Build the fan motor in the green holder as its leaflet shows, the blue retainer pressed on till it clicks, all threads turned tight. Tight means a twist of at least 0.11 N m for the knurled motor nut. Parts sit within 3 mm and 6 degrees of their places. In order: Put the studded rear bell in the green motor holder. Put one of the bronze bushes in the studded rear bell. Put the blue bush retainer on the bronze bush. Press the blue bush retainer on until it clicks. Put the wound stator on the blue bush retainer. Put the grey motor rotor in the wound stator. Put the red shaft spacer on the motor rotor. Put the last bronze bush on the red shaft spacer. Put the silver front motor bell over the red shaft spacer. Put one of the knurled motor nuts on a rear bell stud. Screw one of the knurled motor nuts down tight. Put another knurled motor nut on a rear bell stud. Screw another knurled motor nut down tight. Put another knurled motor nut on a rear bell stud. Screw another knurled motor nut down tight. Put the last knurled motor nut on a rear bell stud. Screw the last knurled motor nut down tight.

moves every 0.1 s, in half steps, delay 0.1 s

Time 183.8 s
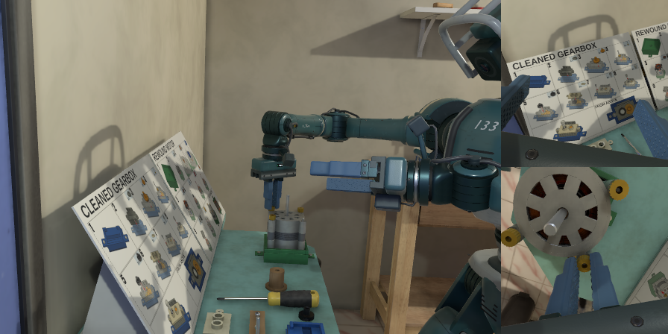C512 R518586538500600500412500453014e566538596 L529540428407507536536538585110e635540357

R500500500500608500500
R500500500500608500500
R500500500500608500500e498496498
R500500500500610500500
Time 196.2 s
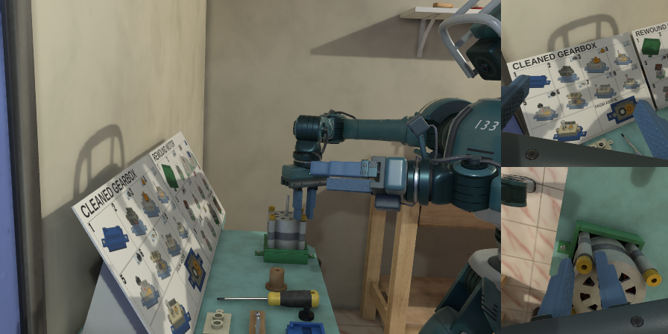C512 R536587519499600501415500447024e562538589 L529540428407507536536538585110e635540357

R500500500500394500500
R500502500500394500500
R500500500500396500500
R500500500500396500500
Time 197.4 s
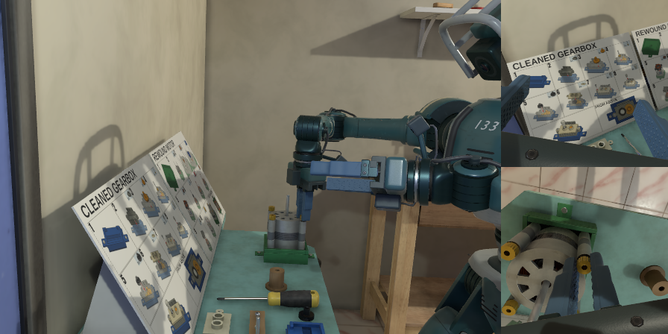C512 R536587519499600500529501404014e562537590 L529540428407507536536538585110e635540357

R500500500500614500500
R500500500500614498500
R500500500500612498500
R500500500500614500500
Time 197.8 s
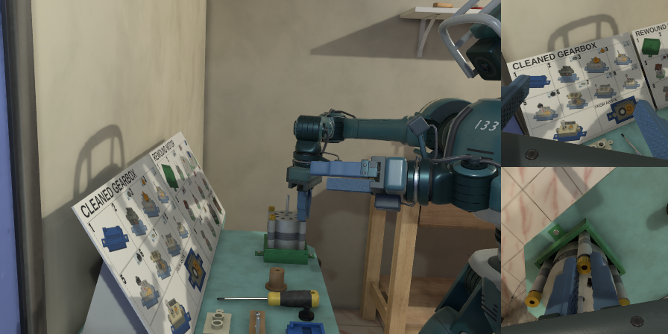C512 R536587519500600501446500416014e562538589 L529540428407507536536538585110e635540357

R500500500500614500500e500496500
R500500500500614500500
R500500500500614500500
R498500500500614500500
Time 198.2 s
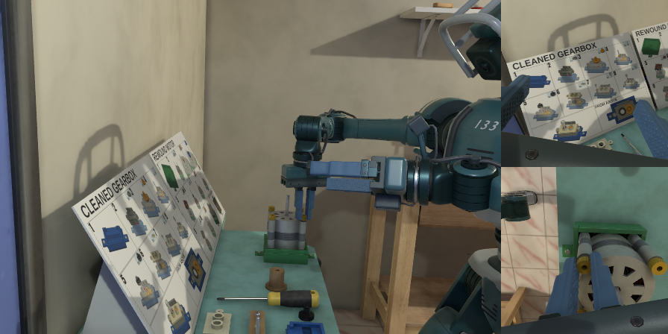C512 R536587519500600501401500486014e562538589 L529540428407507536536538585110e635540357

R498500500500614500500
R498500500500614500500
R498500500500614500500
R498500500500614500500
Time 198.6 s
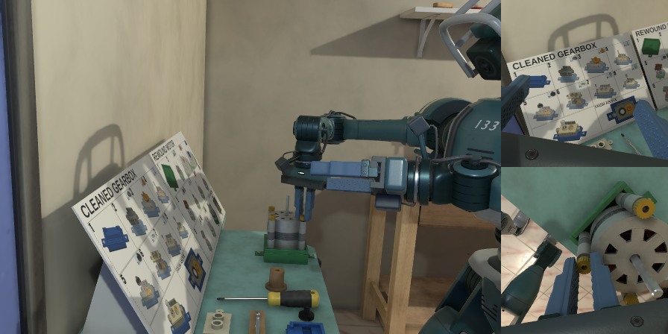C512 R536587519500600500424500566014e562539589 L529540428407507536536538585110e635540357

R498500500500614500500e500498500
R498500500500614500500
R498500500500614500500
R500500502502614500500
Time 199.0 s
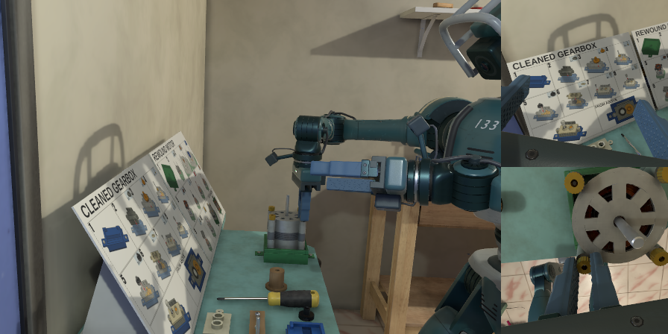C512 R536587519500600500501500600014e562539589 L529540428407507536536538585110e635540357

R500500502502612500500
R500500502500612500500
R500500502500614500500
R500500502500614500500e500494502
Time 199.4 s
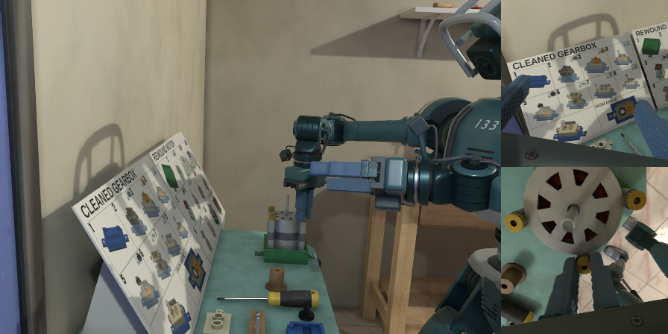C512 R536587518500600501569500573014e562540589 L529540428407507536536538585110e635540357

R500500502500606500500
R500500502500566500500
R500500502500524500500
hold
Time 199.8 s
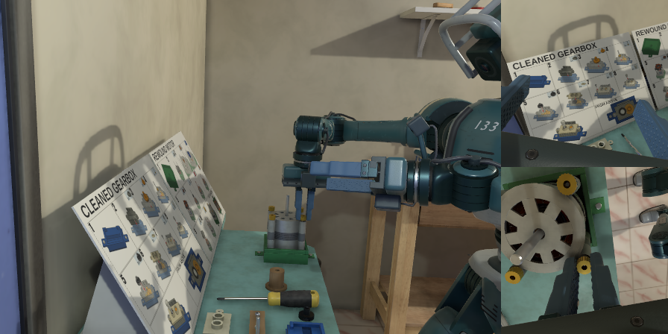C512 R536587519499600500600501500014e562540589 L529540428407507536536538585110e635540357

hold
R500500502502450500510
R500498502502402500509
R500498500500386500500
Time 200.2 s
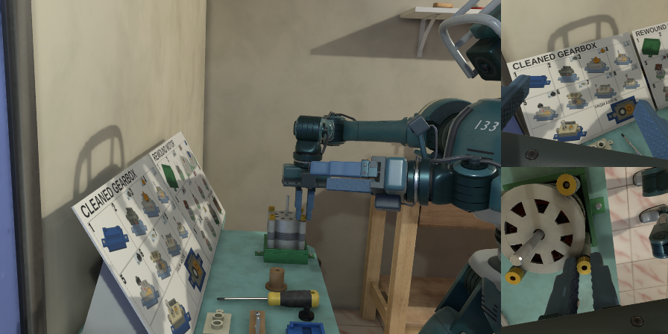C512 R536587519499600501599501512014e562540589 L529540428407507536536538585110e635540357

R500500498500388500500
R500500500500386500500
R500500500500386500500
R500500500500386500500
